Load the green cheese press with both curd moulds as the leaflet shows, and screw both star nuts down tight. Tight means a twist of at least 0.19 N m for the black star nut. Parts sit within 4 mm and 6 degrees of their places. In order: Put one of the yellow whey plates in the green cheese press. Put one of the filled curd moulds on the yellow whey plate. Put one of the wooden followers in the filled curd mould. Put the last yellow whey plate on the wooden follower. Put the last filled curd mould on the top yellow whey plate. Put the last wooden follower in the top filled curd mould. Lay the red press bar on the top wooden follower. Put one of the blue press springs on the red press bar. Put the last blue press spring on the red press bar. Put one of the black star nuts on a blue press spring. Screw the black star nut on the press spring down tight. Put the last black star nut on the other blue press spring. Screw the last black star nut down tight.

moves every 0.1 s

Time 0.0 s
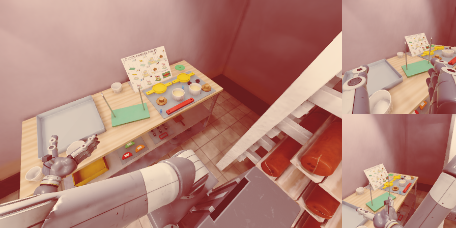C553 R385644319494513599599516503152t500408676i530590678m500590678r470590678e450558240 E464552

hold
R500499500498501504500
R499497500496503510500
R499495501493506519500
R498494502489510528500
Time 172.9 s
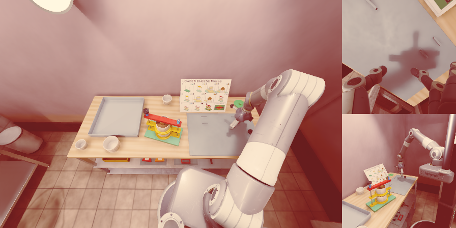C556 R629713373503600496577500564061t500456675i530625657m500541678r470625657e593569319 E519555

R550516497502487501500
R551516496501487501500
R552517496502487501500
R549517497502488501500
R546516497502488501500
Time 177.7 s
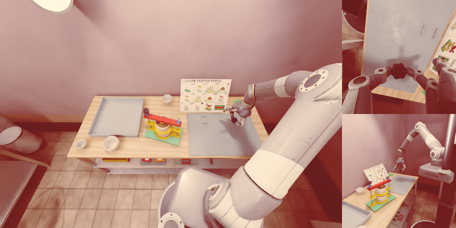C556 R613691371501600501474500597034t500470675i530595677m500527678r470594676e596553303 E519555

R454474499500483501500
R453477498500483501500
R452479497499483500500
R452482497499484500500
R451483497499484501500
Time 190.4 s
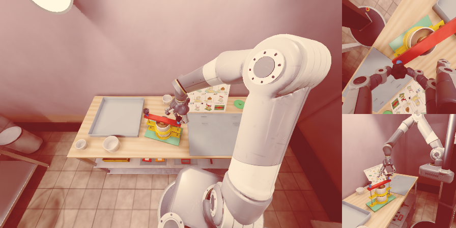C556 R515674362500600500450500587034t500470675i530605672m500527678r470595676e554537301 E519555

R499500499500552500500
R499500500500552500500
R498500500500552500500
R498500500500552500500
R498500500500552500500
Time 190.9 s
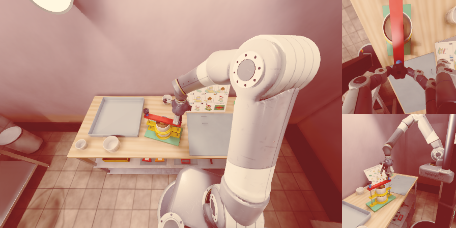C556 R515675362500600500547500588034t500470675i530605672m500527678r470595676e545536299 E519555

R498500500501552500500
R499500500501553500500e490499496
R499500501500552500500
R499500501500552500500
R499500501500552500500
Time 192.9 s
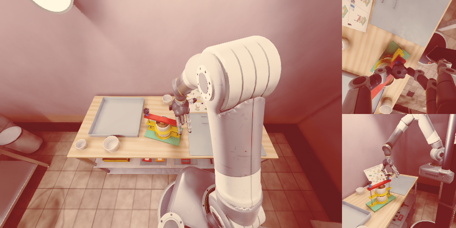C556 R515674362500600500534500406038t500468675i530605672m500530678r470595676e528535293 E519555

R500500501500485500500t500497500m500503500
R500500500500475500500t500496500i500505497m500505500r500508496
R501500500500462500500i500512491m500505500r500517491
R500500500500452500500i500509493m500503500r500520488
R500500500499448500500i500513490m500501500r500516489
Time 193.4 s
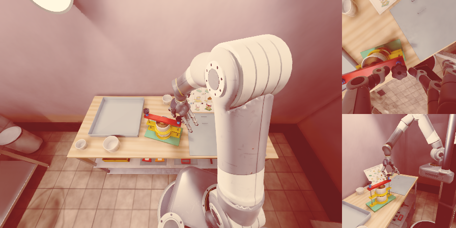C556 R515674362500600501585500448048t500464675i530614666m500535678r470612667e532535295 E519555

R500500500499448500500i500511491r500514490e517500505
R500500500500448500500r500510492
R500499500500447500500i500504497
R500499499500447500500t500499500i500504496r500503497
R500500499500448500500i500504497
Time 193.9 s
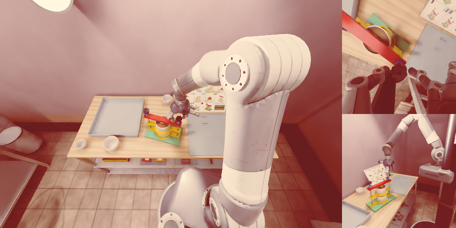C556 R515674362501600501589499545048t500463676i530624658m500535678r470624658e540535297 E519555

R501500500499448500500
R501500500499448500500
R500500500500448500500
R500500500500448500500
R500500500499448500500
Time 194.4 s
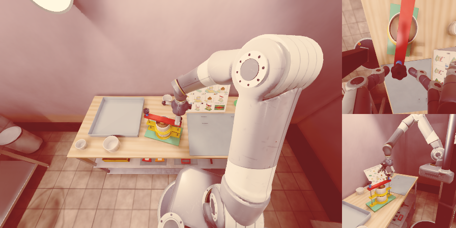C556 R515674362501600501520499598049t500463676i530624658m500535678r470624657e547536299 E519555

R500500500499448500500e518504507
R501500500500448500500
R501500500500448500500
R500500500500448500500
R500500500499448500500
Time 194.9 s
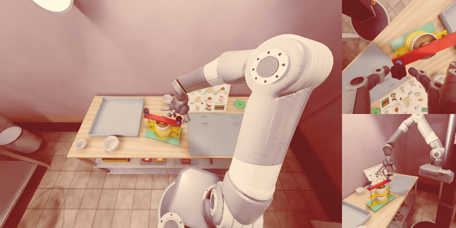C556 R515674362500600501421500561049t500463676i530624658m500535678r470624657e556538302 E519555

R500500500499448500500
R500500500500447500500
R500500499500448500500
R500500500500448500500
R501500501500448500500
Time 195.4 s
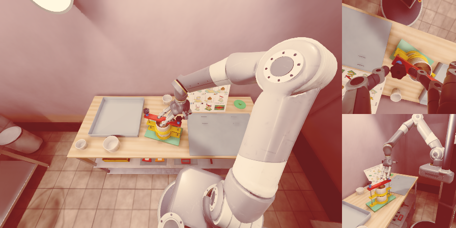C556 R515674362500600500403500475049t500463676i530624658m500535678r470624657e564541305 E519555

R501500500500449499500t500503500m500496500
R500500500500459500500t500511500m500488500
R499500499500470500500t500505499i500500499m500492498r500499502
R500500500500482500500t500502500i500501499m500498500r500501500
R500500500500492500500t500504499i500501499m500491498r500499501
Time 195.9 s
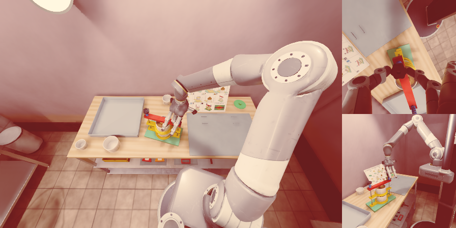C556 R515674362500600500442500418039t500467676i530621660m500529678r470625657e570544307 E519555

R500500500500499500500t500514496i500499500m500479493r500495505
R500500500500505500500t500522493i500495504m500467487r500492507
R500500500500515500500t500523492i500492506m500466486r500492507e498500500
R500500500500525500500t500523492i500494505r500491507
R500500500500538500500i500496503r500492506
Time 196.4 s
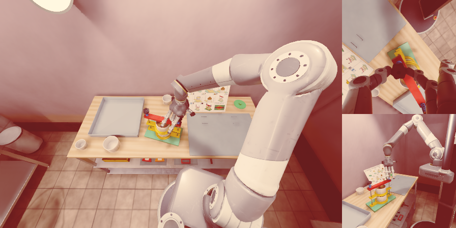C556 R515674362500600500427500432034t500469675i530611668m500527677r470615666e569543307 E519555

R500500500500548500500i500498501r500494504
R500500500500552500500
R500500500500553500500
R500500499500553500500i500496502r500496502
R500500499500552500500i500494503r500495503
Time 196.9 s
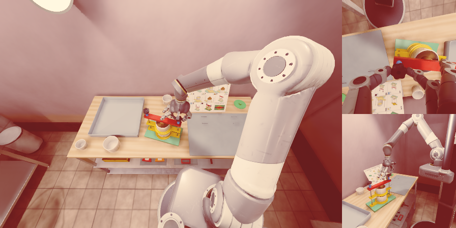C556 R515674362500600500405500532034t500469675i530606671m500527677r470606671e560540304 E519555

R500500499500552500500i500494503r500494503
R500500499500553500500i500494503r500495503
R499500499500552500500i500494503r500496502
R499500499500552500500i500494503r500496502e488497496
R499500499500553500500
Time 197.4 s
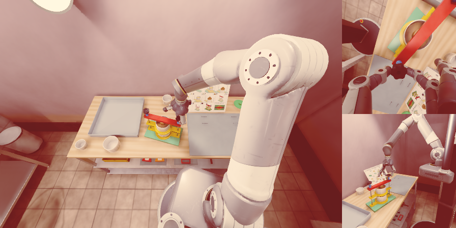C556 R515674362500600500477500597034t500469675i530597675m500527677r470600674e552537301 E519555

R499500499500553500500i500496501r500497501
R499500499500552500500
R499500500500552500500r500497501
R499500500500552500500
R499500500501552500500
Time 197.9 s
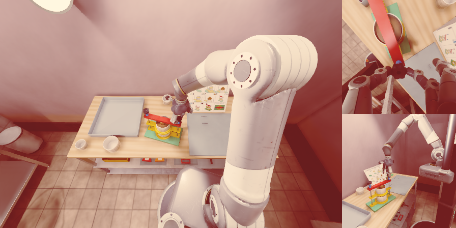C556 R515675362500600500570500572034t500470675i530594676m500527677r470596676e544536299 E519555

R498500500501553500500
R498500500500553500500
R499500501500552500500
R499500501500552500500
R499500501500552500500e489500497
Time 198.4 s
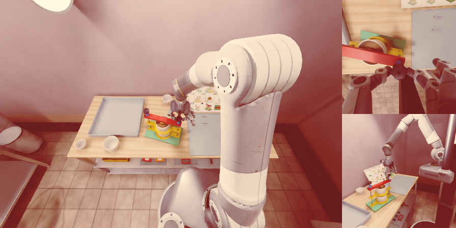C556 R515674362500600500598500479034t500470675i530594676m500527678r470596676e536535296 E519555

R499500501500553500500
R499500501500553500500
R500500501501550500500
R500500501501541500500
R500500501500531500500
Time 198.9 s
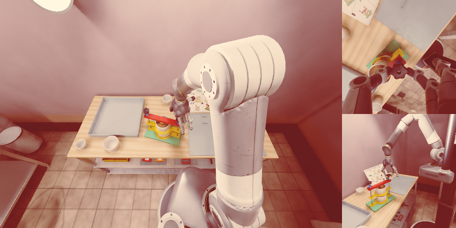C556 R515674362500600500550500413034t500470675i530594676m500527678r470596676e530535294 E519555

R500500501500519500500
R500500501500509500500
hold
hold
R500500500501500500500t500516495m500474491r500499500
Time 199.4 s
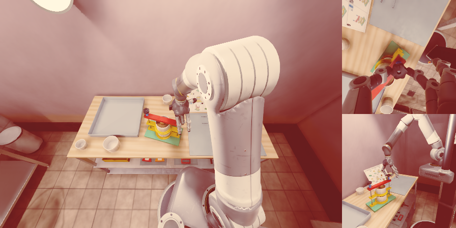C556 R515675362500600500532500405034t500470675i530594676m500527678r470596676e528535294 E519555

Rt500506499m500491498
R500500501500497500500t500499500m500501500r500501500
R500500501500493500500t500498500m500502500r500501500
R500500500500485500500t500497500m500502500
R501500500500475500500t500496500m500503500
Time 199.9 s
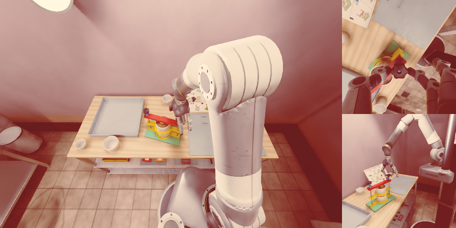C556 R515674362500600500547500412041t500467675i530594676m500531678r470596676e529535294 E519555

R501500500500462500500t500495500i500514493m500504500r500514492
R500500500500452500500t500497500i500517491r500517490
R500500499500448500500i500521488r500516490e517499505
R500500499500447500500t500499500i500515490r500515490
R501500500500447500500i500512491r500512492
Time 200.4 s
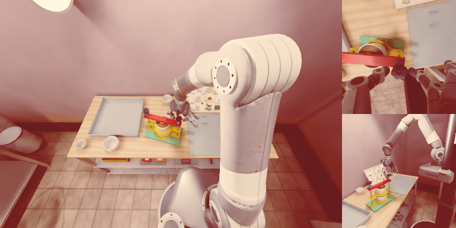C556 R515675362500600501599500486048t500464676i530617663m500535678r470617663e536535296 E519555

R500500500499447500500i500509493r500510492
R500500500499447500500
R500500500500447500500r500504497
R501500500500447500500
R500500499500447500500
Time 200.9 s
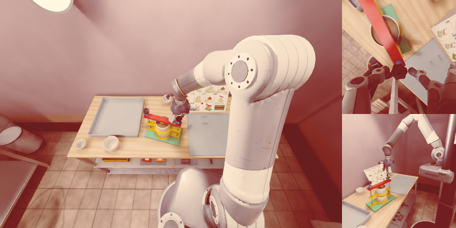C556 R515675362501600501563499577048t500463676i530625657m500535678r470624658e543535298 E519555

R500500500500447500500r500501499
R500500500499447500500
R501500500499448500500
R501500500500448500500e518504506
R500500500500447500500
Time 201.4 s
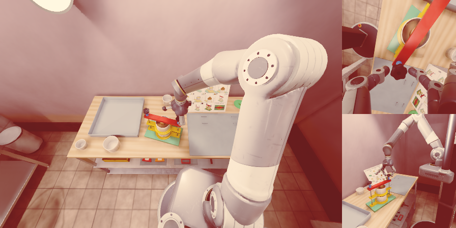C556 R515675362500600501467500594048t500463676i530624657m500535678r470624657e552537301 E519555

R500500500500447500500
R500500500500447500500
R500500500499447500500
R501500500499448500500
R501500500500447500500
